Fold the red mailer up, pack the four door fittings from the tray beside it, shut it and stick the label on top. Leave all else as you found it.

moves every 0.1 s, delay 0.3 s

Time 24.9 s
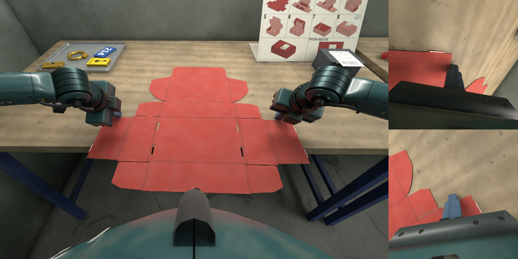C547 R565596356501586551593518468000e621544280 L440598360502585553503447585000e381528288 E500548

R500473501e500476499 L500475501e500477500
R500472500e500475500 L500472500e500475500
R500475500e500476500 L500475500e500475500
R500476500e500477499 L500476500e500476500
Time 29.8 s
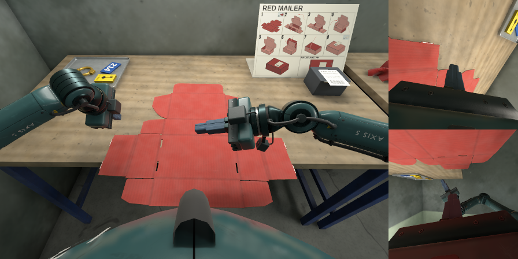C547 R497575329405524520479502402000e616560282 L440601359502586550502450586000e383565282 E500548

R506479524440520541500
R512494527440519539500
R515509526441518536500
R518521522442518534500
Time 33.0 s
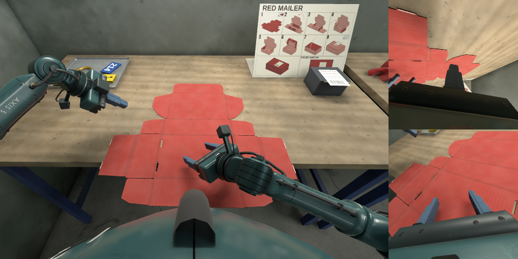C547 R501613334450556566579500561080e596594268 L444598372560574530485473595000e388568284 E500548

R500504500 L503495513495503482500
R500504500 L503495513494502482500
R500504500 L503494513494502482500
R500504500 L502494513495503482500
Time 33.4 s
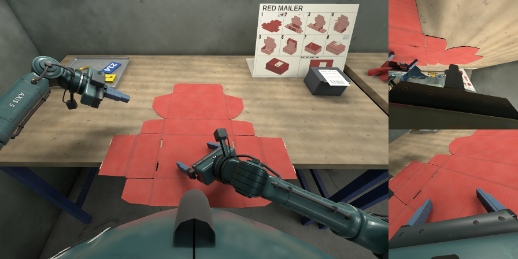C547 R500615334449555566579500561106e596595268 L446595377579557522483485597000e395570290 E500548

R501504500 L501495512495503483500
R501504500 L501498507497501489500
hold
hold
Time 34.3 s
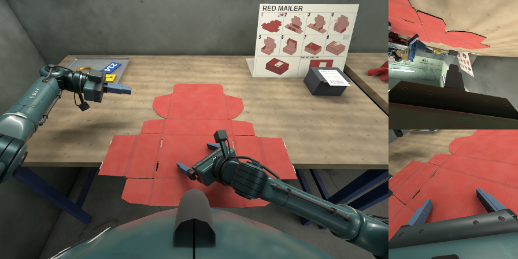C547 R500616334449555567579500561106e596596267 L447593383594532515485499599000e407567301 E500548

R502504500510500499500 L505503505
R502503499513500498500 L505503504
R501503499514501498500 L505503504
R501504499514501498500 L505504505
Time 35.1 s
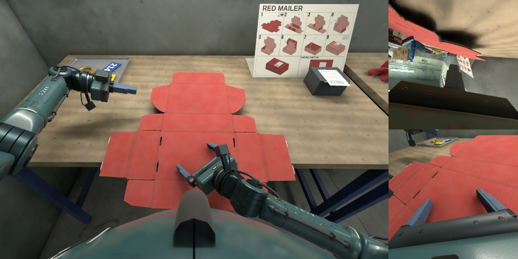C547 R499614334449535578579485559106e594601255 L451595386593532515485499599000e413565306 E500548

R502505500513501498500e491508479
R502506501508501497500e494504489
Re497502497
hold
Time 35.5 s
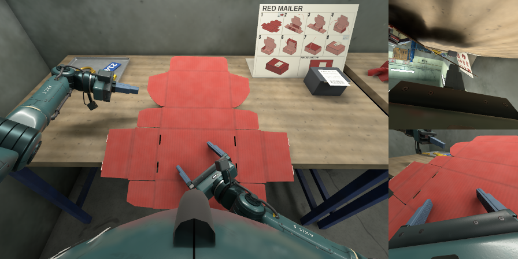C547 R499614333449518584579473555106e591604246 L452595387593532515485499599000e413565306 E500548

hold
hold
hold
L500501502
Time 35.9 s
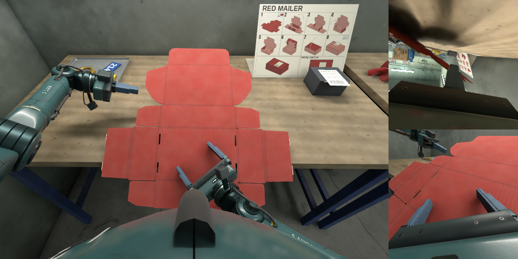C547 R499613332448515584579470553106e591604245 L452595387593532515485499599000e413565306 E500548

L499502502
hold
hold
hold
L503507497
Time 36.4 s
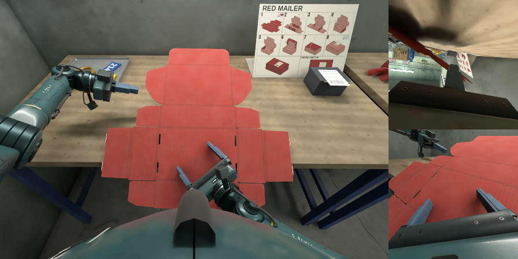C547 R499613332448515584579470553106e591604245 L451595387593532515485499599000e414564306 E500548

L506513494
L509515493
L513512495
L521505500
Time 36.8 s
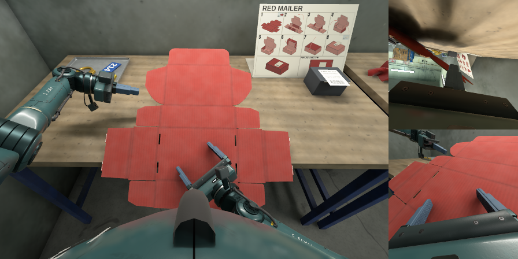C547 R499613332448515584579470553106e591604245 L453598385593532515485499599000e413567304 E500548

L529498505
L533494508
L532494509
L530494510
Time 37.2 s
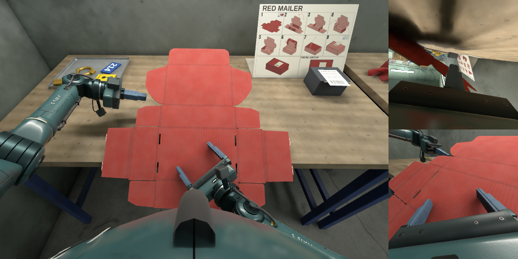C547 R499613332448515584579470553106e591604245 L461600385593532515485499599000e414571303 E500548

L528494509
R502508505494501498500 L518496505
R502509506488501498500
R502510506485501498500 L501501500
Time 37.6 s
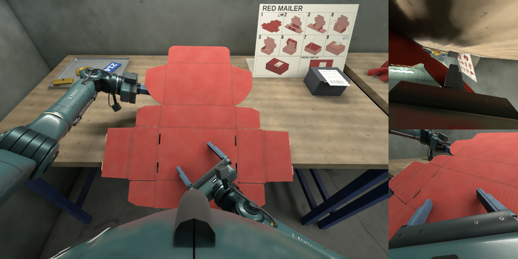C547 R499613332449515585579470553106e591604244 L474597388593532515485499599000e420570306 E500548

R502511504484501498500
R503511504484501498500 L500500499499500501500
R503511504483501499500 L500500497
R502512503483501499500 L500501496
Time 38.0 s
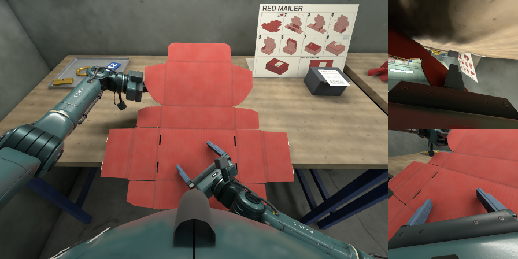C547 R499614333449529581579479558106e594601254 L476597388593532515485499599000e421570306 E500548

R501512502483500500500 L500501495
R502512501482500500500 L501501495500499501500
R502512500483500500500 L501500495
R501511499488500500500
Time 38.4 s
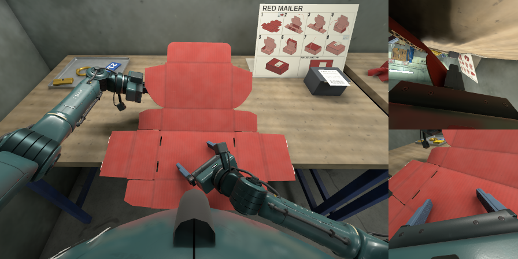C547 R499615334449544574579490560106e595598262 L476597386593533515485500599000e419572304 E500548

L501500499
hold
hold
L499494491500502501500
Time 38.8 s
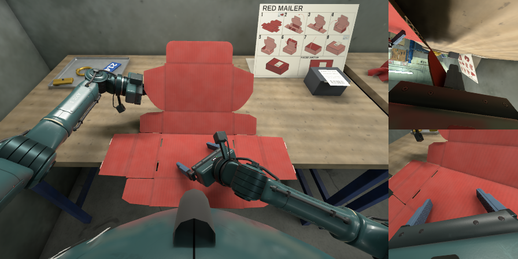C547 R499615335449554568579498561106e595596266 L476597385593534516484499599000e417574302 E500548

L498489480500504501500
L498488473500505500500e483510485
L498489472499506499500
L499491472499506498500
L498492472500507498500
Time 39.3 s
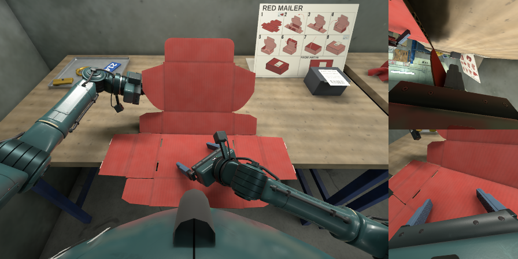C547 R499615334449553567579498561106e595596266 L476594379593534512487499599000e411576298 E500548

L498495471500507498500
L498498471500507497500
L499503471500508498500
L499508473500509500500
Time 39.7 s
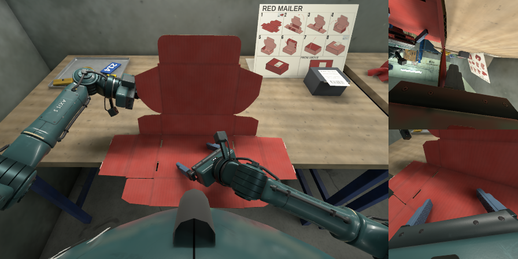C547 R499616334449554567579499561106e595596266 L475590367595532503497499600000e405580292 E500548

L500517477500510504500
L501523481500511508500
L502526486501512511500
L502526489502512512500
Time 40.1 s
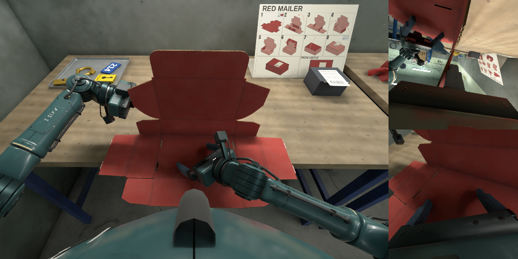C547 R499616334448554567579500561106e595596266 L474591355595530493508499600000e402582288 E500548

L501524489503511513500
L501521488503509513500
L500518493502505509500
L500506499501501502500
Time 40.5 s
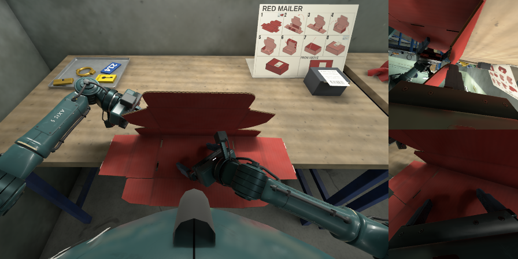C547 R499616335449554567579500561106e595596266 L475600349587544478525499597000e404580291 E500548

L498493506499495495500
L496483512497491489500
L496477515497489487500
L496476515497489487500
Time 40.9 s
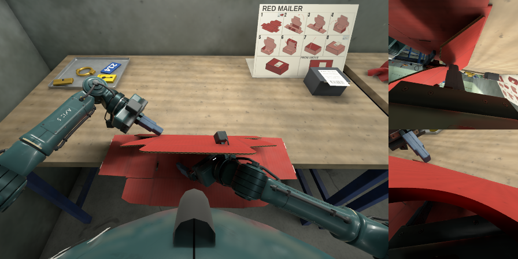C547 R499616334448554567579500561106e595596266 L475605346582552474531499595000e403580290 E500548

L497477517498488488500
L497479522499488490500
L498484531500488495500
L498492540500489501500
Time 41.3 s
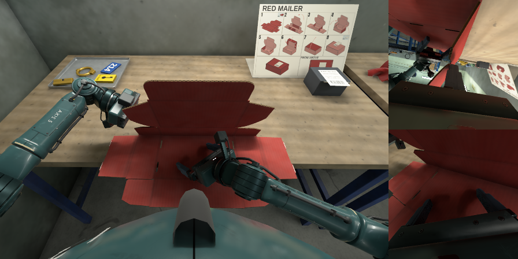C547 R499616334448554567579500561106e596596266 L473596352593535486515500599000e402581288 E500548

L496501544500489503500
L492509543499490503500
L486514540499491502500
L480514534500493502500
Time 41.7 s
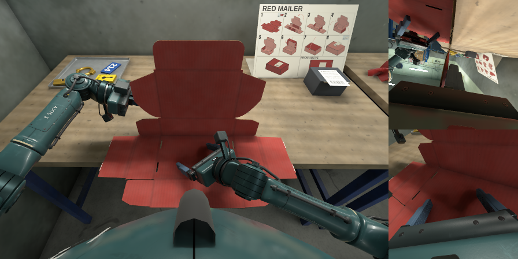C547 R499616334449554567579500561106e595596266 L472590367595531502498499600000e406578293 E500548

L472509518500495500500
L467502500501497498500
L467495480501498495500
L473491465502498492500
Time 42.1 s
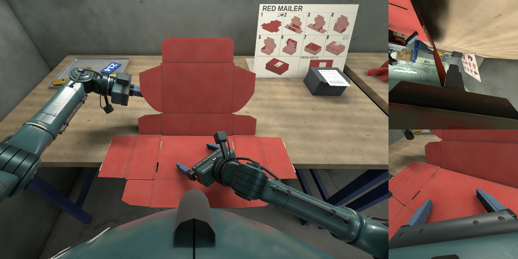C547 R499616334449554567579500561106e595596266 L466595382593533513487500599000e411573300 E500548

L480492457502495492500
L485495454501493494500e467523441
L491499453500490496500
L495503453500487498500
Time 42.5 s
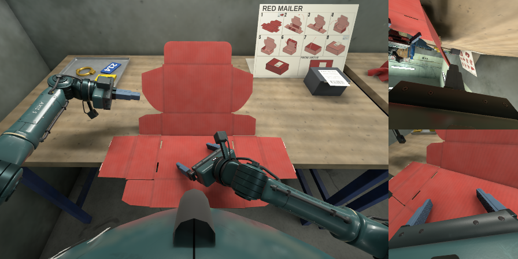C547 R499616334448554567579500561106e596596266 L453593372595525518482499598000e397580284 E500548

L498504453500486499500
L499503456500488500500
L500502472500493500500
L501501490
